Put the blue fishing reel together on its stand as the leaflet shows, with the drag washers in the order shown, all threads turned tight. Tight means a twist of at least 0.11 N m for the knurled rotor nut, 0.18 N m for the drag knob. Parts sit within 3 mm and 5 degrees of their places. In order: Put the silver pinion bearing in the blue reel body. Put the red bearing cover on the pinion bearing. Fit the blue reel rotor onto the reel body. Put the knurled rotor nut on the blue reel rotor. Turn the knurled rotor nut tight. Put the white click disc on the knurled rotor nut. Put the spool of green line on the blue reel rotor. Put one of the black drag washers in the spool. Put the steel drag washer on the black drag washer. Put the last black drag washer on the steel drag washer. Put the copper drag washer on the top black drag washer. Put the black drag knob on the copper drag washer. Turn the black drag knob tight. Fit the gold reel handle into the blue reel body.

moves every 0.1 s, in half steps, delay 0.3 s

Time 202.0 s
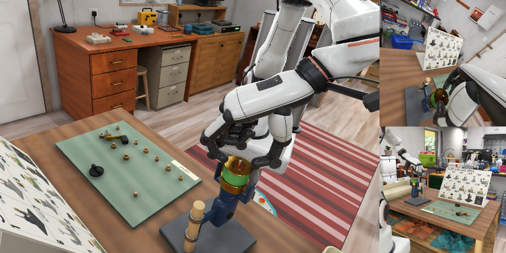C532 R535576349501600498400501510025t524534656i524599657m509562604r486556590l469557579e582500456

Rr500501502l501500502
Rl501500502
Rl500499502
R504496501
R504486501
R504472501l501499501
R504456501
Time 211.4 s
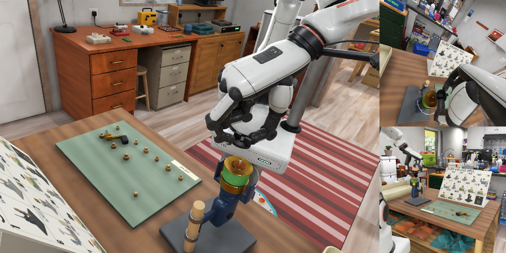C532 R534566352499600500403499476016t524540655i525590656m509564589r486560580l469559573e583497471

hold
hold
R505500497503500497500
R506500493506500493500
R505502489509500490500
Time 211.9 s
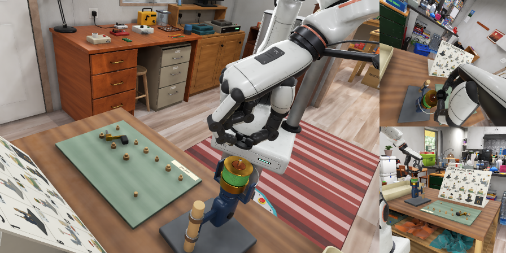C532 R534566352500600500403500475016t524540655i525590656m509564589r486560580l469559573e583497470

R505502489511500491500
R505500491508500492500
R505500495505500495500
R504502499
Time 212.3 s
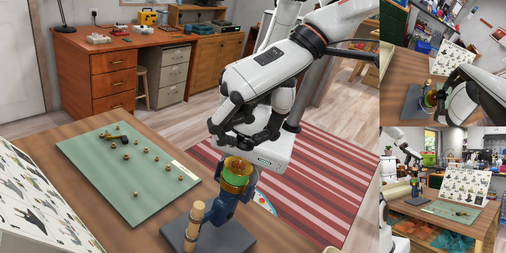C532 R535566351504600504403505475016t524540655i525590656m509564589r486560580l469559573e582498466

hold
hold
hold
hold
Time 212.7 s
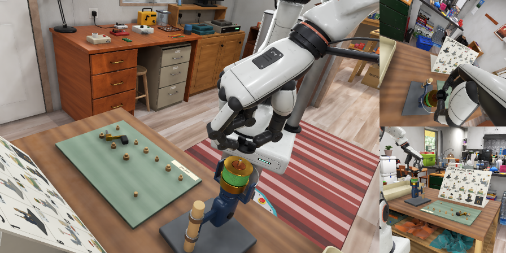C532 R535566350508599509403510476016t524540655i525590656m509564589r486560580l469559573e581499462

R504508501
R504516501
R504520501
R504520501
R504518501
R504514501500500500500
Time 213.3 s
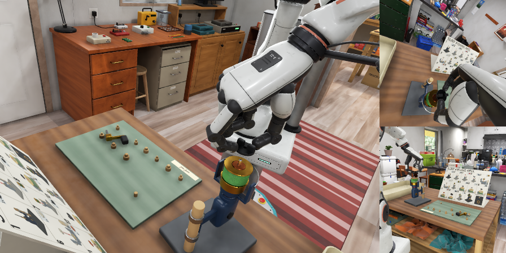C532 R535568350508599509404510476016t524540655i525590656m509564589r486560580l469559573e581499462

hold
hold
hold
R503502503
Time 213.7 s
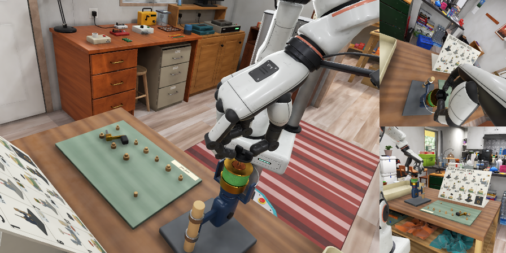C532 R535571350508599509404510476016t524540655i525590656m509564589r486560580l469559573e581499461

R503506503
R503508503
R504508501
R504506501
R504506501
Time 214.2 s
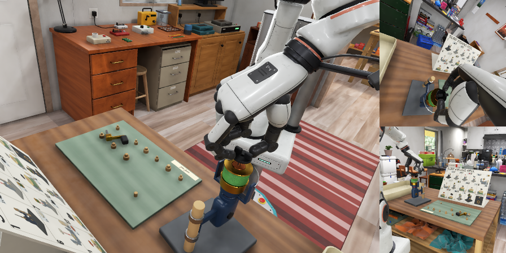C532 R535572350508599509404510476016t524540655i525590656m509564589r486560580l469559573e581499461

R504508501
R504508501
R504508501
R504506501
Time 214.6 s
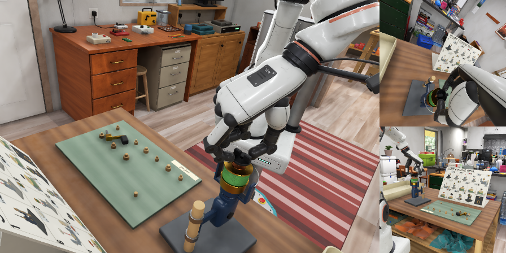C532 R535573350508599509404510476016t524540655i525590656m509564589r486560580l469559573e581499461

R504506501
R504506501
R504506501
Rt501507497r499501499
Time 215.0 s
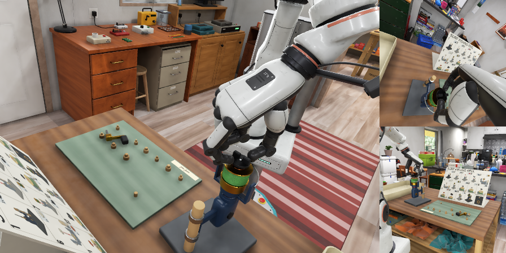C532 R535575350508599509404510476016t524540655i525590656m509564589r486560580l469559573e581499461

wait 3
Rt500503499i500497499
Rt500500501i500499500
Rt500499500i500501500
Rt500498500i500502500
Rt500497500i500503500
Rt500497500i500503500
Rt499492501i499509500m500498506r500498505l501498503
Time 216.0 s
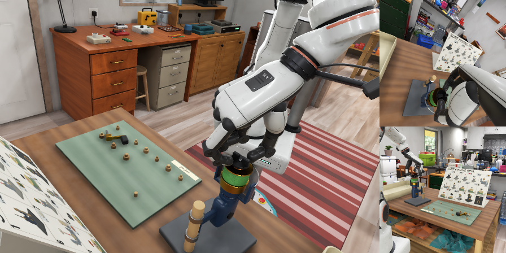C532 R535575350508599508404510476016t524540655i525591656m509564589r485561580l469559573e581499461

Rt496489510i497513510m500499508l500498504
Rt497487517i497516520m500500508r501496506l501497508
Rt500490518i499508518m499500508r500499507l501499505
Rt503495510m499499507r500499506
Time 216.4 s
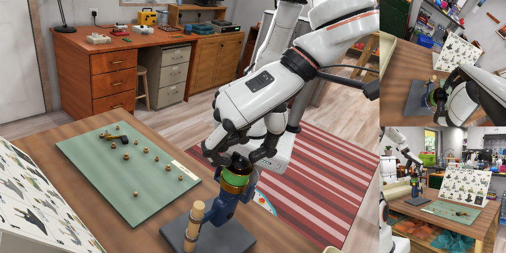C532 R535576350508599509404510476023t523535655i524596656m509564591r485560581l469559573e581499461

Rt501499504i500502503m500499506r500501505l501500502
Rt501498501r500500503l500500502
Rt500499500r500500503l500500502
Rt499498500l500500502
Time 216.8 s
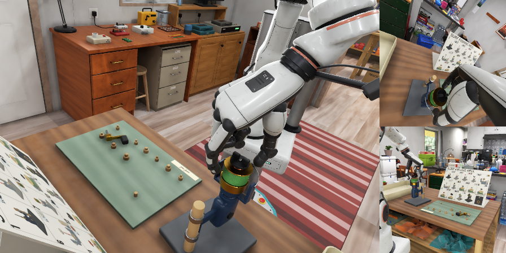C532 R535575350508599509404510476044t522521675i522611677m509562602r486557590l469556580e581499461

hold
Rl501499501
Rl501499501
R505498504499500502500
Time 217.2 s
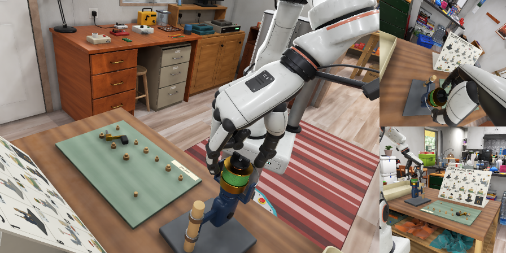C532 R535575350508599509404510476047t522520676i521614678m509562605r486557594l469556583e581499461

R505492504497500503500
R505484504496500505500
R505480504496500505500
R506478502494500507500
R506478502494500507500
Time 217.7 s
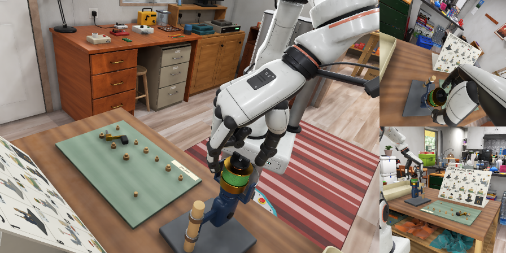C532 R535574350507600507403508476047t521519676i521614678m509562605r486557594l470555584e582498462

R505480504494500507500
R505480504494500507500
R505484504495500505500
R504494501
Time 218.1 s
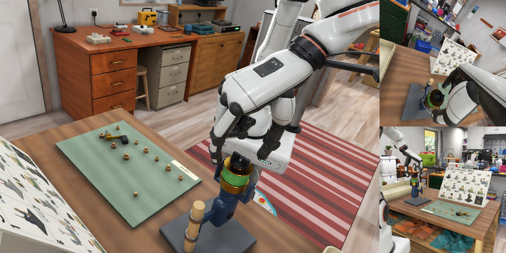C532 R535569350502600503403503475047t521519676i521614678m509562605r486557594l470555584e582498465

hold
hold
hold
hold
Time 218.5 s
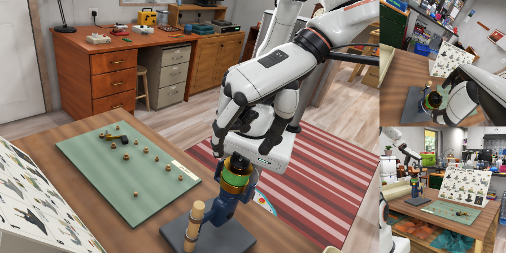C532 R535567350500600500403500475047t521519676i521614678m509562605r486557594l470555584e583498468

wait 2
R515500498
R527502493
R536504491
R535506493
R529506502
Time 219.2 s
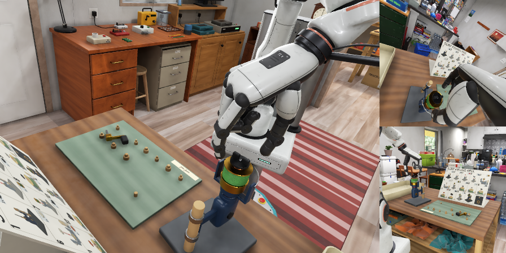C532 R537567349500600500403500475047t521519676i521614678m509562605r486557594l470555584e583498468

R521508508
R512506508
hold
hold
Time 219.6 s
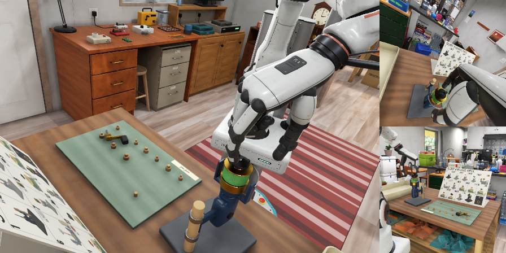C532 R543568348499600500403499475047t521519676i521614678m509562605r486557594l470555584e583498467

R500502515
R499502527
R506500533
R516502531
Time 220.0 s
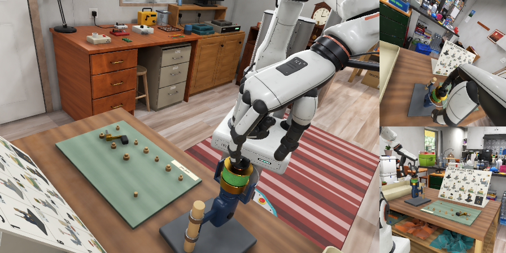C532 R543568349500600500403500475047t521519676i521614678m509562605r486557594l470555584e584498467

R529502524
R538500514i500497499
R540502499i500495499
R540502482i501493499
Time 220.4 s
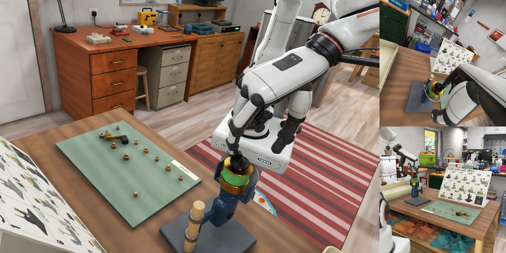C532 R544568355500600500403500475049t521519676i521616678m509562605r486557594l470555584e584497474

R527502468i501494500
R513502462
R493502465
R478502473i501501501
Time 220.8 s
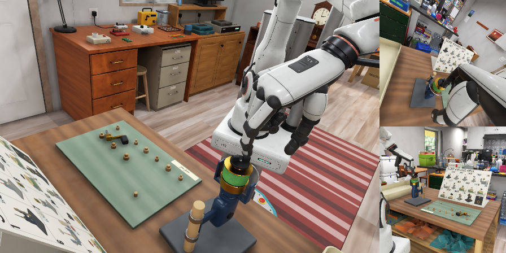C532 R551568354499600500403499476048t521519676i521614677m509562605r486557594l470555584e584497473

R470502488i500503501
R469502500i500505500
R472500513i500507500
R479502525i499508500
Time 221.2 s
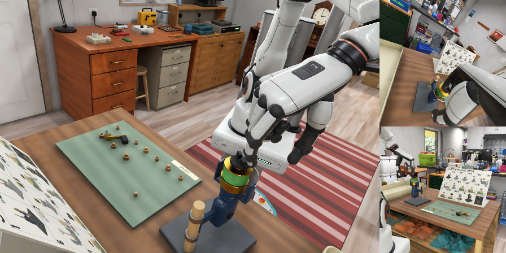C532 R549568347500600501403500475045t521519676i522608678m509562605r486557594l470555584e584498466

R489500532
R501500535i498506500
R514502533
R526502528i499500500
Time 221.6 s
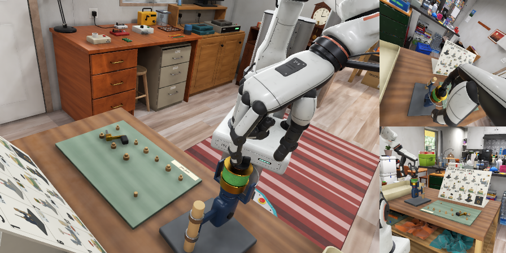C532 R543569350500600500403500475047t521519676i522613678m509562605r486557594l470555584e584498468

R535502518i499498500
R540500505i500496500
R541502488i500494500
R532502474i501493500
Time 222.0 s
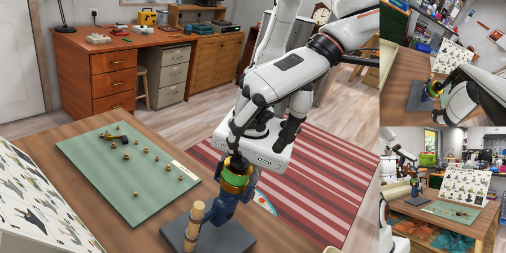C532 R545568356500600500403499475050t521519676i521619678m509562605r486557594l470555584e584497474

R518504465i501493500
R500502463i502495500
R484502469
R472500480i501501501
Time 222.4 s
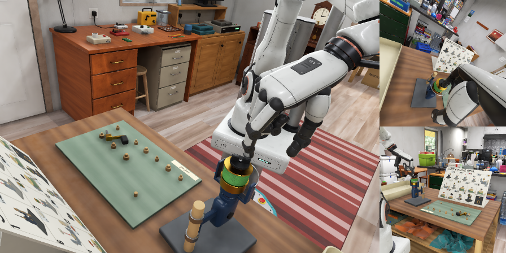C532 R552568353499600500403499476047t521519676i520613678m509562605r486557594l470555584e584497472

R468502495i500503501
R469500508i500505501
R477500523i500506500
R486502529i499506500
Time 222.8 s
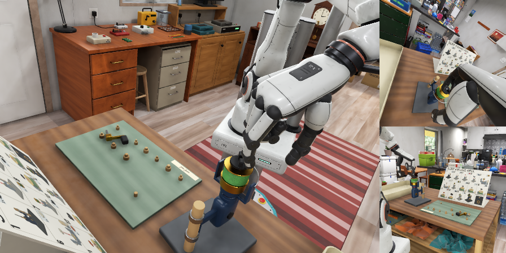C532 R548569347500600501403500475045t521519676i522608678m509562605r486557594l470555584e584498465

R497502534i499506500
R507502535i498504499
R523500531
R533500524
